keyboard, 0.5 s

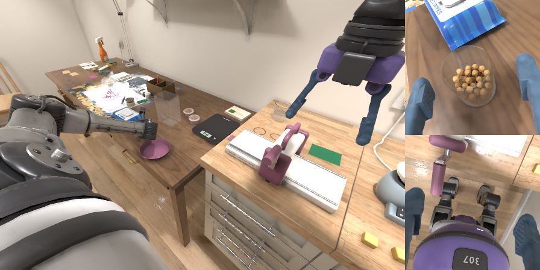R 219 178 256, 0 100 0, 74 0 -67, 100. L -310 518 690, -47 50 73, 84 0 54, 92. Camera 1309, 0 63 78, 100 0 0

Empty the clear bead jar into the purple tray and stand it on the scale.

L> a8 f7 w14 q1
